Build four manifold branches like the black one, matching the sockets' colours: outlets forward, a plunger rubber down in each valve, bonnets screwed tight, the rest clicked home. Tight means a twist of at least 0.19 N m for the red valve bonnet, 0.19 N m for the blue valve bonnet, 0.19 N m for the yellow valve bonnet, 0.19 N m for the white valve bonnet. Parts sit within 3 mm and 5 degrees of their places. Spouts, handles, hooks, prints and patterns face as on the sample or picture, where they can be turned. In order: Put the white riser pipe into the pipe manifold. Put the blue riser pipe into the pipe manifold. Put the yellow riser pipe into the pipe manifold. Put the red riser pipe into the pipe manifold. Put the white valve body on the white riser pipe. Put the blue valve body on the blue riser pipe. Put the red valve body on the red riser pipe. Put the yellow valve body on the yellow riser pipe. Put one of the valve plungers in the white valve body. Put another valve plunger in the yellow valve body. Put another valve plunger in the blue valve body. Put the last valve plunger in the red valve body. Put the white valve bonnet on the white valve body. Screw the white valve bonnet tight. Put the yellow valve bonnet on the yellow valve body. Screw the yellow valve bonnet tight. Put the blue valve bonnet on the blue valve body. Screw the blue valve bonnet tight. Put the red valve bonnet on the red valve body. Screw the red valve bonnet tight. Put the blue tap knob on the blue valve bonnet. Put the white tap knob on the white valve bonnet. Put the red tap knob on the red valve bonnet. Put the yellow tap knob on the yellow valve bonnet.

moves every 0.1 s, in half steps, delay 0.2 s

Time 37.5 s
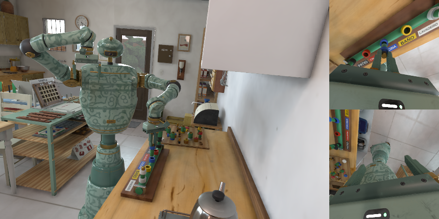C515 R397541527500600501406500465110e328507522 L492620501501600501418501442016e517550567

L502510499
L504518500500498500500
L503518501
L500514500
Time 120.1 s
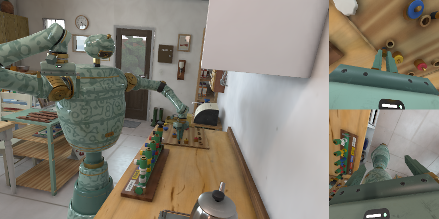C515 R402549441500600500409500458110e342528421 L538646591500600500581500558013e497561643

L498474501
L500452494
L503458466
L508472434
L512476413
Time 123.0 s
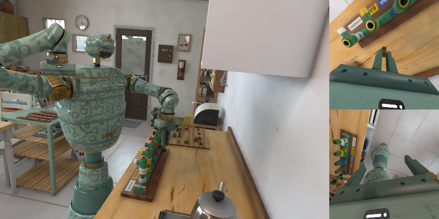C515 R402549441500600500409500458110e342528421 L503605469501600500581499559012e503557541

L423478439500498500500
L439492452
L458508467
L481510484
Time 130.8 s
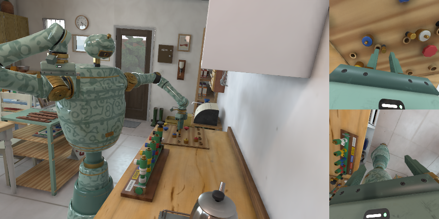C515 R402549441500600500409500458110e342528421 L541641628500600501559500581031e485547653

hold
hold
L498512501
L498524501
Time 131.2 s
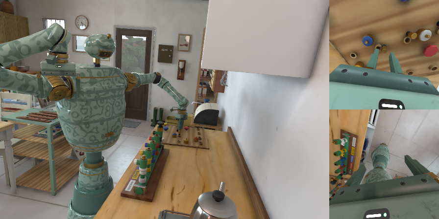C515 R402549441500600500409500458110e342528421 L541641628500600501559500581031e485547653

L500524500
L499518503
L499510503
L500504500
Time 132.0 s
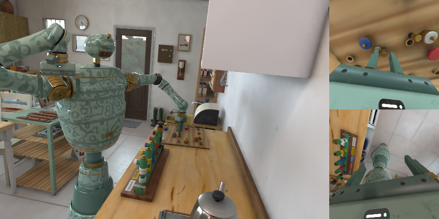C515 R402549441500600500409500458110e342528421 L541646628500600501559500581031e487549652

L500498500
hold
hold
hold
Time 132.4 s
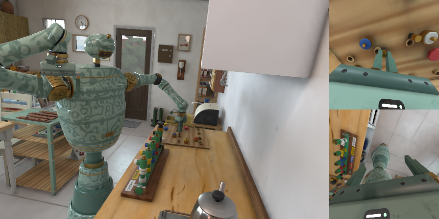C515 R402549441500600500409500458110e342528421 L540646628500600500559500581012e487549652

L500476500
L500454494
L502458467500502500500
L508472434500504500500
L512478413500506500500
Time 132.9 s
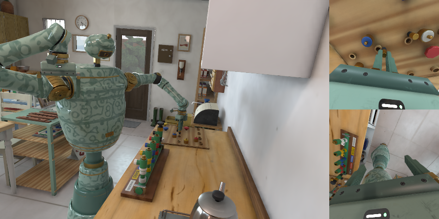C515 R402549441500600500409500458110e342528421 L541640627500600500559500581012e486547653

L512478404500506500500
L513476400500506500500
L512474398500506500500
L512476398500506500500
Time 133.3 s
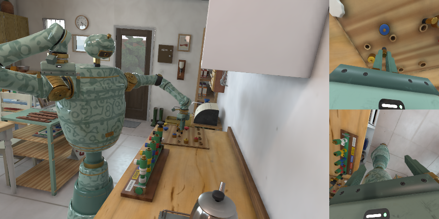C515 R402549441500600500409500458110e342528421 L543635607500600500562500578012e492553648

L513476400500506500500e543528452
L511476400500506500500e546518444
L506474398499506498500e543520441
L499474399499506498500e540520438
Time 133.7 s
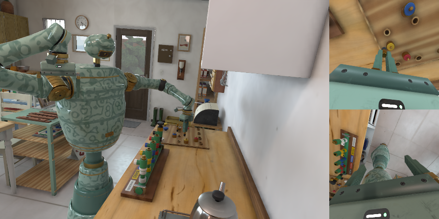C515 R402549441500600500409500458110e342528421 L546630585500600500566500575012e502559637

L496474400500506500500
L491474400498508501500
L485474400498508501500
L478474403500506500500
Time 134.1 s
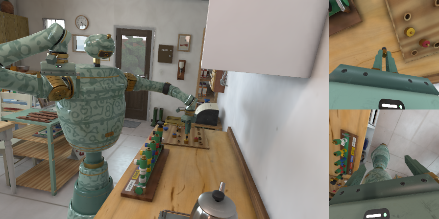C515 R402549441500600500409500458110e342528421 L546624562500600500569500572012e511563622

L471474404500506500500
L466474406500508500500
L460474408500508500500
L453474411498506501500
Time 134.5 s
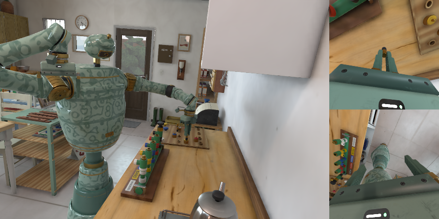C515 R402549441500600500409500458110e342528421 L541619540500600500573500568012e516563606

L447472414498506501500
L442472418500506500500
L437474420500506500500
L432476424500508500500
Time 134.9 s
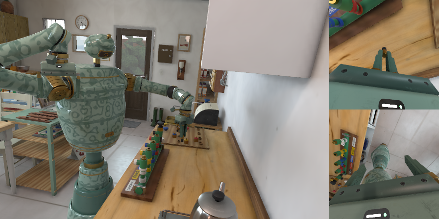C515 R402549441500600500409500458110e342528421 L531613521500600500576500565012e519561590

L427476428500508500500
L426476431498506501500
L426476431498506501500
L426474431500506500500
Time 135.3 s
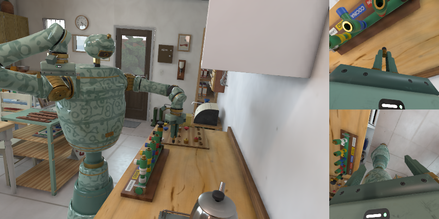C515 R402549441500600500409500458110e342528421 L516607504501600500580500560012e518557574

L426474431500506500500
L428476430498506501500
L430480434498506501500
L443494446498504501500
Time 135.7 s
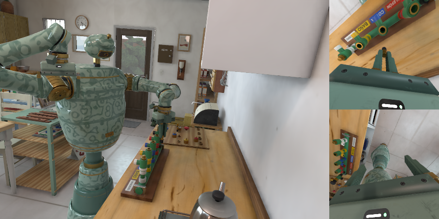C515 R402549441500600500409500458110e342528421 L499602488500600500582500557012e513553557

L461510464500504500500
L480510482
hold
L501500502498500501500
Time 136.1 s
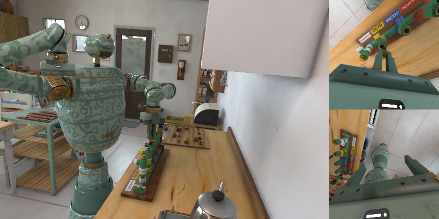C515 R402549441500600500409500458110e342528421 L488602477500600500584500554012e507552547

hold
hold
L500510500
L501520502
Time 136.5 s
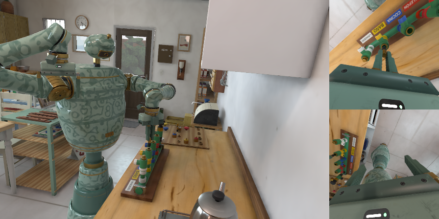C515 R402549441500600500409500458110e342528421 L488602477500600499584500554012e508553547

L501520502
L501514502
L498508501
hold
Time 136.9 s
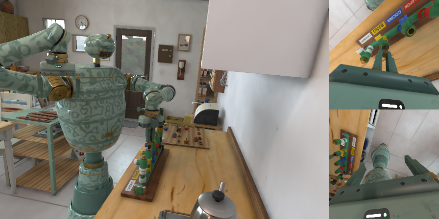C515 R402549441500600500409500458110e342528421 L489606477500600500584500554012e508556547

hold
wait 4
L499498503
hold
hold
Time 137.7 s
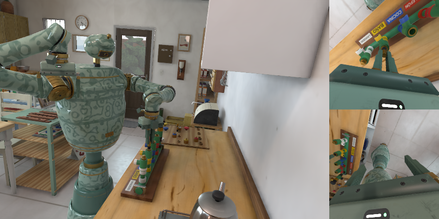C515 R402549441500600500409500458110e342528420 L488607477500600499584500554012e508556547

hold
L500514500
L500528500
L500532500
L501528502
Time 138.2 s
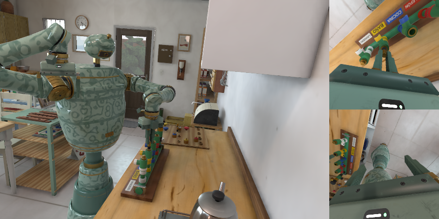C515 R402549441500600500409500458110e342528420 L488609477500600500584500554012e507558547

L501516502
hold
hold
L498500501500500500519
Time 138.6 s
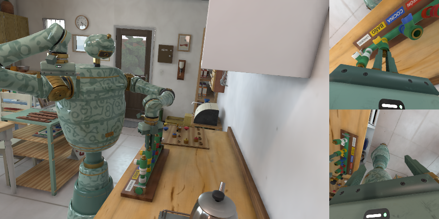C515 R402549441500600500409500458110e342528421 L488614477500600499584500554012e507561548

hold
hold
L500498500
L500494500
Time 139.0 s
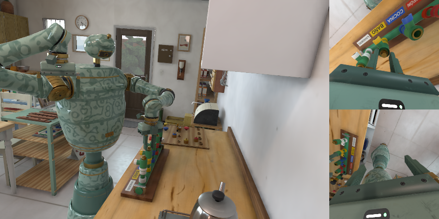C515 R402549441500600500409500458110e342528420 L488614477500600500584500554031e507561548

L500474500
L500454506500498500500
L511454528500492500500
L525466555502486499500
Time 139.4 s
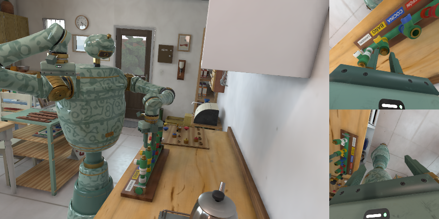C515 R402549441500600500409500458110e342528420 L488608478500600499584500554031e508557548

L535490579502482499500
L541512595501478502500
L546520600501476502500
L546520600503476501500
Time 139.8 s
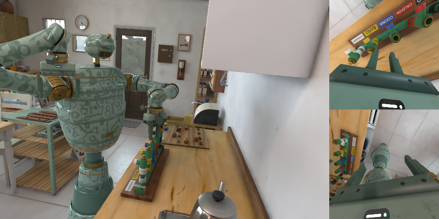C515 R402549441500600500409500458110e342528421 L495606494500600499576500565031e515554563

L544522601503476501500
L544522601502476499500
L544522601502478499500
L542522602500478500500
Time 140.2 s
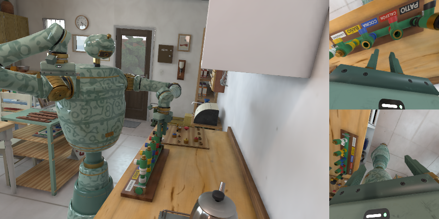C515 R402549441500600500409500458110e342528421 L505610515500600500563500578031e519556586

L540522602501476502500
L540520602503476501500
L538520603502476499500
L536522602502476499500
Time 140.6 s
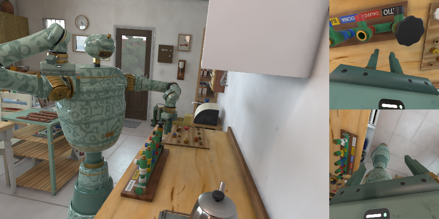C515 R402549441500600500409500458110e342528421 L514615538500600500548500588031e516557610

L534522603500478500500
L532520604500478500500
L530520604502476499500
L527520603502476499500
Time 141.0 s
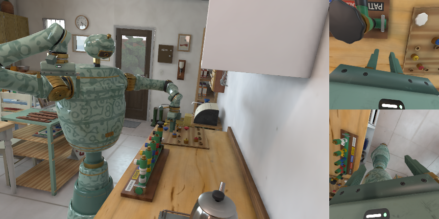C515 R402549441500600500409500458110e342528421 L522620561500600500532500595031e507557631

L527520603500476500500
L526520604500478500500
L522520606502478499500
L520520606502476499500
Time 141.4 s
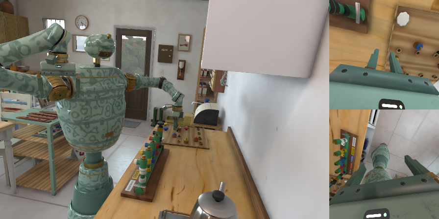C515 R402549441500600500409500458110e342528421 L528624584500600500515500599031e494553646

L520520606500476500500
L518520607500478500500
L516520606500478500500e458488528
L516520606500476500500
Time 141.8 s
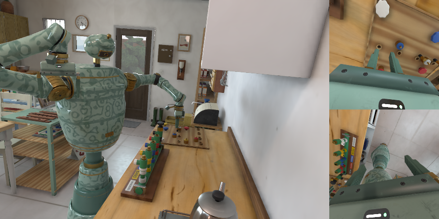C515 R402549441500600500409500458110e342528421 L532629608500600500497500600031e483548654

L516520606502476499500
L516520606502478499500
L516520606499478498500
L514522602499478498500
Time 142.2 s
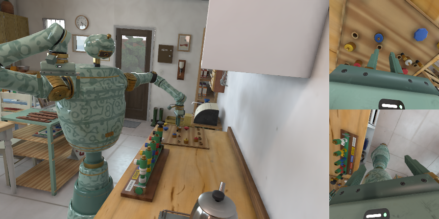C515 R402549441500600500409500458110e342528421 L535634631500600500479500598031e477546658

L511528580502482499500
L509532553502486499500
L505520524
L500506506
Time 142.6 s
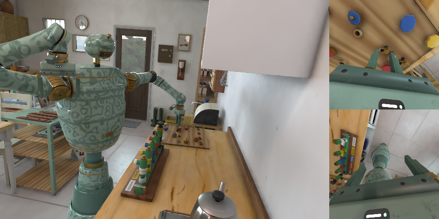C515 R402549441500600500409500458110e342528421 L538640649500600500466500594031e477546658

hold
hold
hold
hold
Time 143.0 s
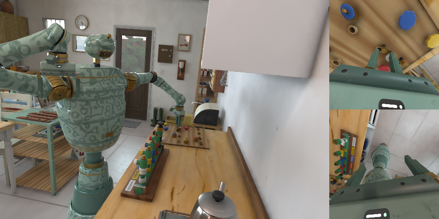C515 R402549441500600500409500458110e342528420 L538641650500600501465500594031e477546658

hold
L499500498
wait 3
L500512500
L500524500
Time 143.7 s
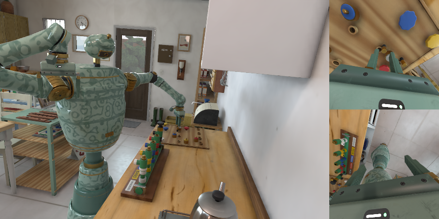C515 R402549441500600500409500458110e342528420 L538641650500600501465500594031e477546658

L500524500
L500518500
L500510500
L500504500
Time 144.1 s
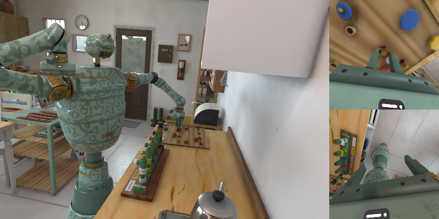C515 R402549441500600500409500458110e342528420 L538645650500600501465500594031e480548657

hold
hold
L500500500500500500470
hold
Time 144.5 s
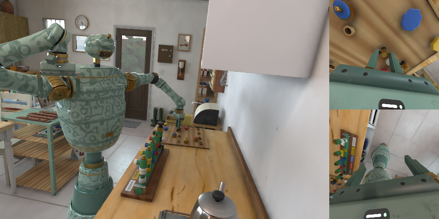C515 R402549441500600500409500458110e342528420 L538646650500600501465500594031e480548657

hold
hold
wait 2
L498474501
L498452494500498500500e476494514
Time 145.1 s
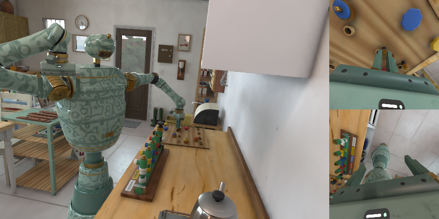C515 R402549441500600500409500458110e342528420 L538646650500600501465500594014e480548657

L499458466500490500500
L500472433500480500500
L501478413501474502500
L501476402499472503500
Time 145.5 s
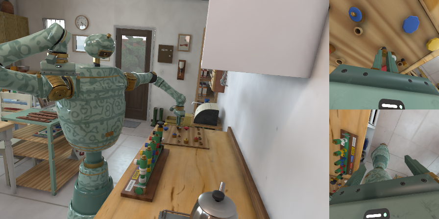C515 R402549441500600500409500458110e342528421 L538638643501600501458500591014e477547658

L500474396498470501500
L499472399500470500500
L498474399500470500500
L499474397498470501500
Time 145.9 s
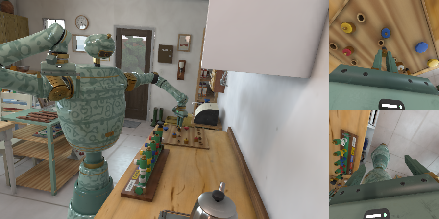C515 R402549441500600500409500458110e342528420 L538632620500600501439499579014e482548655

L497474398498470501500
L494474401500470500500
L489474401500468500500
L485474400500468500500
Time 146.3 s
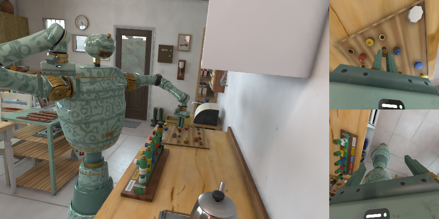C515 R402549441500600500409500458110e342528421 L538627598500600501423500563014e491551649

L481472402500470500500
L479472401498468501500
L475474402498468501500
L471472404500468500500
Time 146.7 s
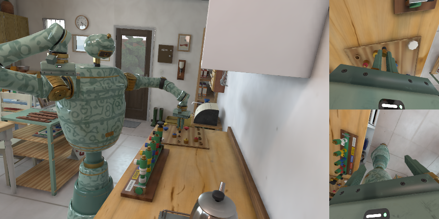C515 R402549441500600500409500458110e342528421 L534621575500600501410500543014e501555639

L465472404500468500500e544498434
L461474406498470501500
L458472409500470500500
L452472409500468500500
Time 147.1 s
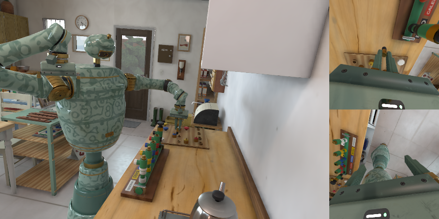C515 R402549441500600500409500458110e342528421 L527615554501600501402500521014e511556624

L447474414498468501500
L446474416498470501500
L444474417500470500500
L442474416500470500500
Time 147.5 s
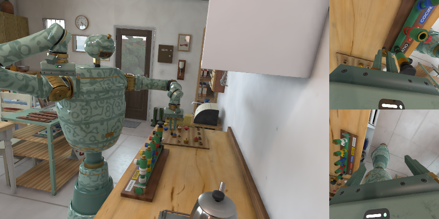C515 R402549441500600500409500458110e342528421 L516609534501600501400501497014e518553606

L440472417498470501500
L440472417498470501500
L441474418498470501500
L444478421498472501500
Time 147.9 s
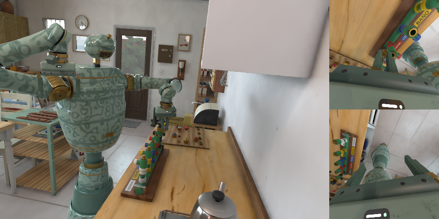C515 R402549441500600500409500458110e342528421 L503603516501600501403501474014e519546585

L454494437498476501500
L468508455498482501500
L485508478
L496504495500498500500
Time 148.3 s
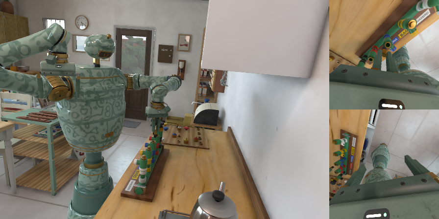C515 R402549441500600500409500458110e342528421 L493602501500600501410501457014e517542569

L501500502
hold
hold
hold
hold
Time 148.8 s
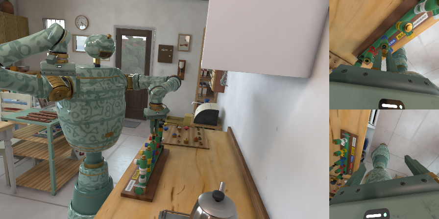C515 R402549441500600500409500458110e342528421 L492602500500600501410501456014e516542568

L499498503
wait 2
L501500502
hold
L500506500
L500516500
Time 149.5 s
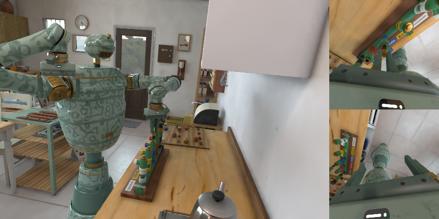C515 R402549441500600500409500458110e342528421 L493602501500600501410501456014e517542568

L500520500
L500518500498500501500
L498512501
hold
